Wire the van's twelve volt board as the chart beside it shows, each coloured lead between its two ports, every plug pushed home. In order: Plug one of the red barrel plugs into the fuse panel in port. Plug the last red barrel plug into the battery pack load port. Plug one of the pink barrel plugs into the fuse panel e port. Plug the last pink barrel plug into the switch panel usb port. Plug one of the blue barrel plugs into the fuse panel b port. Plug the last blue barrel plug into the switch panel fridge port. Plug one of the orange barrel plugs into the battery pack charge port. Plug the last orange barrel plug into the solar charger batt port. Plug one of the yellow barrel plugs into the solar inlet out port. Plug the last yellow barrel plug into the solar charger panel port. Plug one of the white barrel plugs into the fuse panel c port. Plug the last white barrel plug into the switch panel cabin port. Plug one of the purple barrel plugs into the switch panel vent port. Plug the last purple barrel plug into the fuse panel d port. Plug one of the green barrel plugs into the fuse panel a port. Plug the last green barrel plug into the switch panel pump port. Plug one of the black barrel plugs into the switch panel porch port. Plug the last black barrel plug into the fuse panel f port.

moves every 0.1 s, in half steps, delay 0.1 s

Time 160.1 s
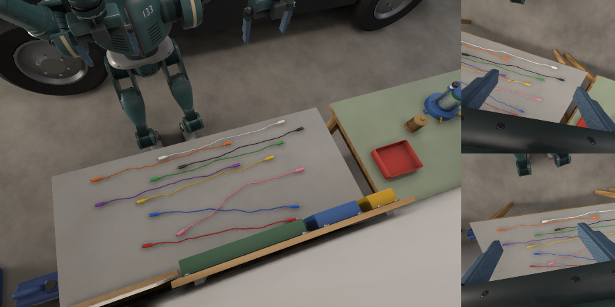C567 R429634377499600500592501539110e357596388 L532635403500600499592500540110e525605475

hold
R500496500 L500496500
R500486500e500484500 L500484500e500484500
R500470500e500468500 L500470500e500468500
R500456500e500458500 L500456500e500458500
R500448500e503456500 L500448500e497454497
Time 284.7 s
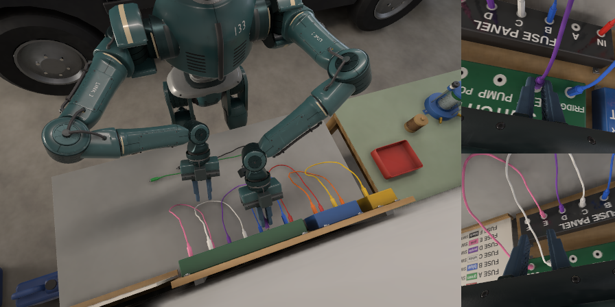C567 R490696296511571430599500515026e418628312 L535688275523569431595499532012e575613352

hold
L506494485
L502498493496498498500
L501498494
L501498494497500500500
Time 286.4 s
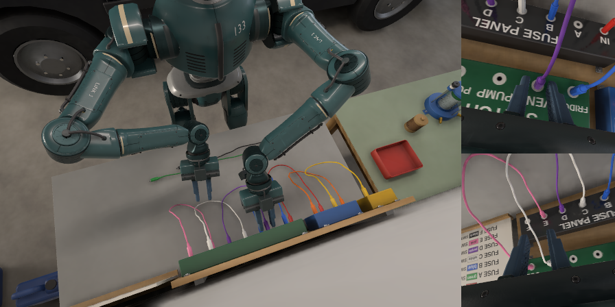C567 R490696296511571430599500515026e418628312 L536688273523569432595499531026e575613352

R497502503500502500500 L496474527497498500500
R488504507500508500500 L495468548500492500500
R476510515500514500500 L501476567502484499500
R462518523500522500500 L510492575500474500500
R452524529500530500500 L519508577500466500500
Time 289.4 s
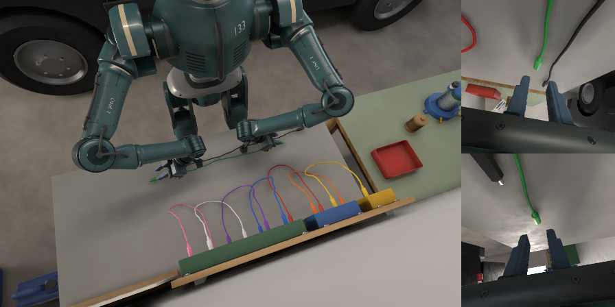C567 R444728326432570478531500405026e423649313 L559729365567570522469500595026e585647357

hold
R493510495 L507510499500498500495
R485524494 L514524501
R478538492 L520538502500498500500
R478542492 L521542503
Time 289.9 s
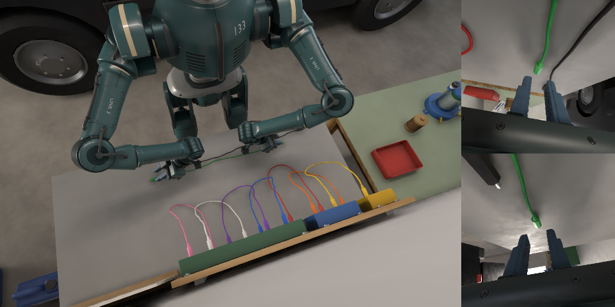C567 R442731326432570478531500405026e422650313 L561732365567570523468500595021e585648357

R482534494 L518534503
R489524496 L511524504
L506510501
hold
R500500500
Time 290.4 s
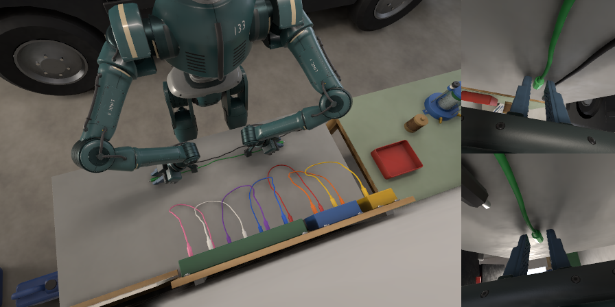C567 R438738324433570478532500405026e420653314 L564739366567570523468500595021e586652359

hold
R500500500500500500474 L501502502501498502480
hold
L503502500500500500500
L500502503
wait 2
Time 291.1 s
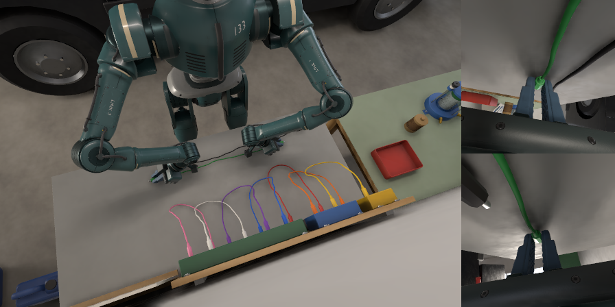C567 R438738324433570478532500405012e420653314 L565739366567571523468500595012e586652359

R500498500
R504486499500498500500 L497490500
R510472497499496498500 L495476497501502502500
R517458489500492500500 L497460487500510500500
R519448479500486500500 L502454480500520500500
R525446467500478500500 L510456474500528500500
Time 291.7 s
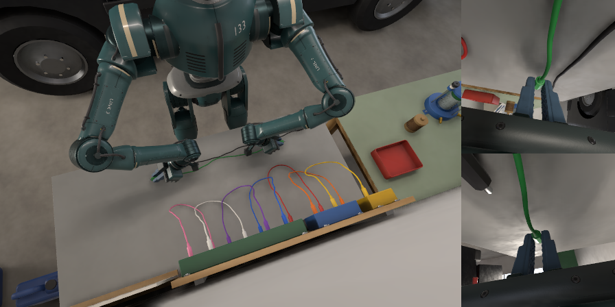C567 R440733323434571476534500406011e420650314 L564734365567571521470500595012e587649358

R525450458500474500500 L516462469500534500500
R531454456501472502500 L515466465502538499500
R535456458500470500500 L511468463502538499500
R541458461500470500500 L504468463500538500500
R546460468500470500500 L498468463500538500500
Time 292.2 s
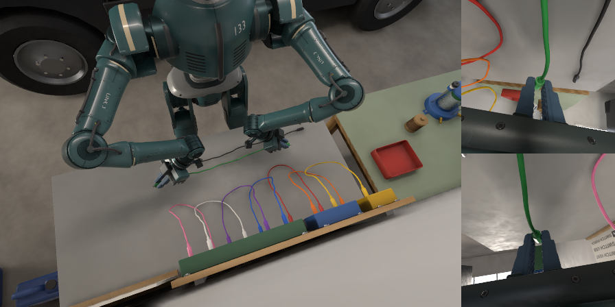C567 R448720313441571461555500417011e422639311 L567724356571571500501500600012e587638357

R553460470500468500500 L493470459500538500500
R556462470500468500500 L490472459500538500500
R557464471500468500500 L487472459500538500500
R560464472499468498500 L486472457500538500500
R561464473499468498500 L486474457501538502500
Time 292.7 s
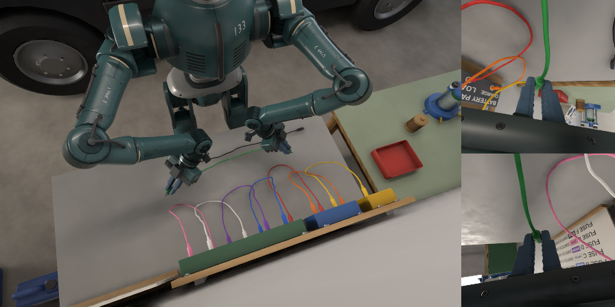C567 R461710305454571446576501435011e427631310 L565716346566571475535500594012e586628355

R559464475500470500500 L484474459501540502500e504468507
R558466473500470500500 L484474459500538500500e516480513
R557466471500468500500 L484476459500538500500e520478515
R557466471500468500500 L484476459501538502500e525484521
R557466471500470500500 L483478460501540502500e530484524
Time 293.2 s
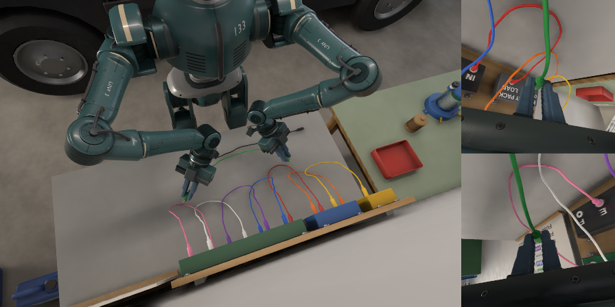C567 R475701299469571437590500457011e432623310 L561710336555571456562500578012e588620357

R557468471499472498500 L483480460500538500500e529486523
R557468471499470498500 L481480458498538501500e536492528
R555470473500470500500 L480482460500538503500e539500532
R554470474500472500500 L480484460501538502500e541504534
R548474479500476500500 L486496452500532500500e533522527
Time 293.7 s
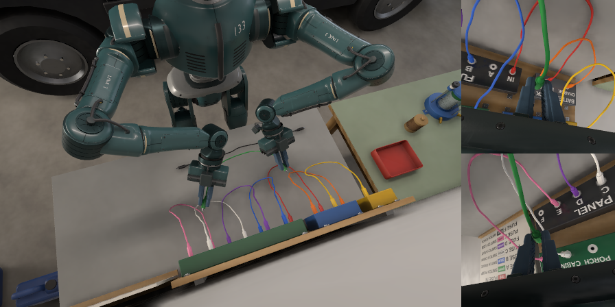C567 R491692291490571430599500486011e434616311 L556703324535571438587500549012e597618364

R536480484500482500500 L496514444498524501500e521526516
R522488489500488500500 L507536432498516501500e506528501
R509496495 L510550424e498544491
R502500499 L502556421e488558482
L493550425e474548472
